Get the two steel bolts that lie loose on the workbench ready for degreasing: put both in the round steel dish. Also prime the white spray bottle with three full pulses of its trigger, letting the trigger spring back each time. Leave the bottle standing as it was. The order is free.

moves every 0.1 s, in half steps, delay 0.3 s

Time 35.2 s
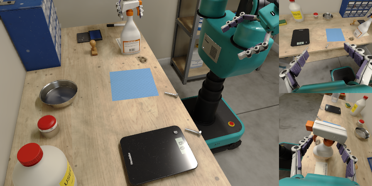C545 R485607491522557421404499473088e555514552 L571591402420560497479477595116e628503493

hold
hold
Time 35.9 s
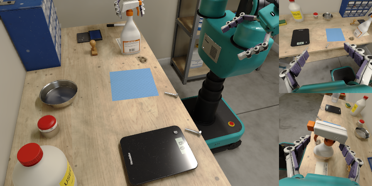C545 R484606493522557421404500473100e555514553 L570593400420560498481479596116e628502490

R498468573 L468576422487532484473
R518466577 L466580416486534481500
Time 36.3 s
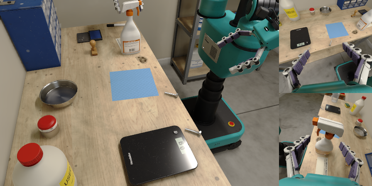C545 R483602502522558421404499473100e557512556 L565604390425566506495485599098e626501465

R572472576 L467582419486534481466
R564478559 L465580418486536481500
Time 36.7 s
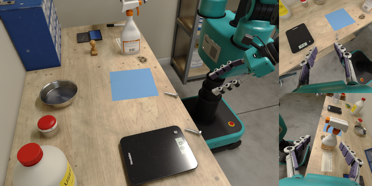C545 R493597517521557421404499474100e566508560 L558620373436576516517494598044e619507440

L469570429485530483500
L476554442488524486500
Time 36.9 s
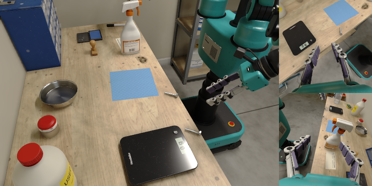C545 R496596520521557421404499474100e570506561 L555627366442579519527496596044e615512430

R503498503 L486536462491516490500
L493518480
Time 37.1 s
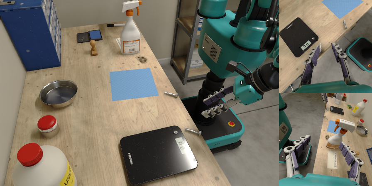C545 R497595521521558421404499474100e571506561 L552632361447582521533498594044e611517423

L498504495496504498500
hold
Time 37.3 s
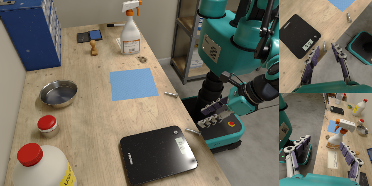C545 R497595521522558421404500473100e571506562 L551637357451584522539499592044e608521419

hold
hold
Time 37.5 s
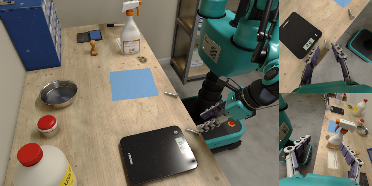C545 R497595521522557421404500473100e571506562 L550638356452585521540500592044e608522418

hold
hold
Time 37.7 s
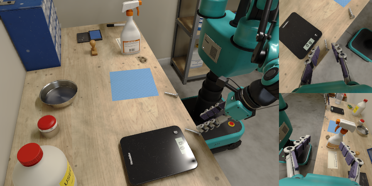C545 R497595521522557421404500473100e571506562 L550638356452585521541500591044e608522418

L503492503
hold
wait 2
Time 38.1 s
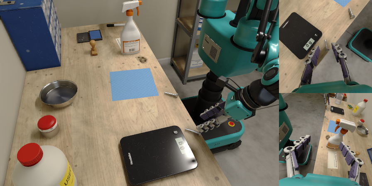C545 R497595521522557421404500473100e571506562 L550638356452585521541500591044e608522418

hold
L498506504
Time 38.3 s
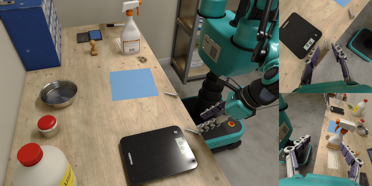C545 R497595521522557421404500473100e571506562 L550637356452585521541500591044e608521418

L493518506
L485538509500502500500
L480550511
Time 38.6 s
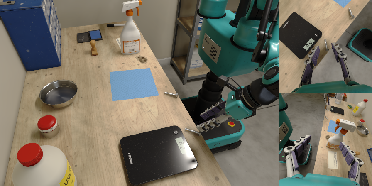C545 R497595521522557421404500473100e571506561 L550637356452585521541500591044e608522418

L478552510501502498500
L481546509
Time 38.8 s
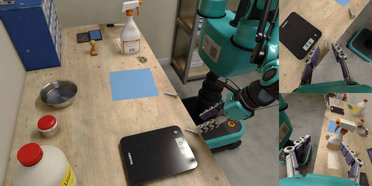C545 R497595521522557421404500473100e571506562 L549640357452585521541500591044e607523416

L486534507
L492522508
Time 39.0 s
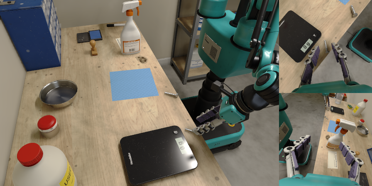C545 R497595521522558421404500473100e571506562 L547645357452585522541500591044e605526414

hold
hold
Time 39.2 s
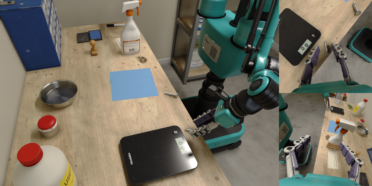C545 R497595521522558421404500473100e571506561 L545649358453585522542499591044e603528412

hold
L501496503500500500460
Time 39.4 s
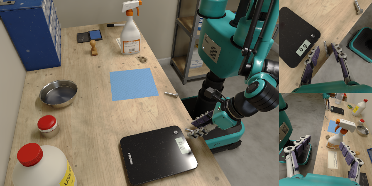C545 R497595521522557421404500473100e571506561 L545651358453585522542499591044e603529412

L501496503500500500460
L501496503500500500460
L501496503500500500473
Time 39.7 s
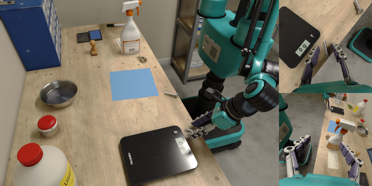C545 R497595521522557421404500473100e571506561 L545651358453585522542499591043e603529412

hold
hold
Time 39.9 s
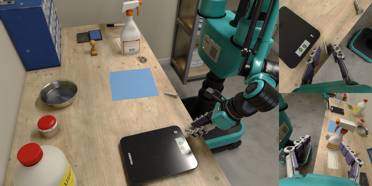C545 R497595521522557421404500473100e571506562 L545651358453585522542499591009e603529412

hold
hold
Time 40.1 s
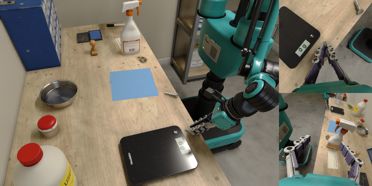C545 R497595521522557421404500473100e571506562 L545651358453585522542499591008e602529412

L504484502
L504472500
L494456504
L476446510499496502500
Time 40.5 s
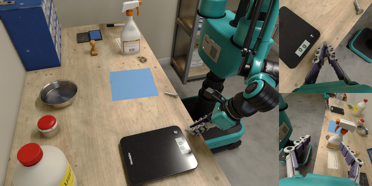C545 R497595521522557421404500473100e571506562 L545650358453585522542499591008e603529412

L443452522499492502500
L410462534499490502500
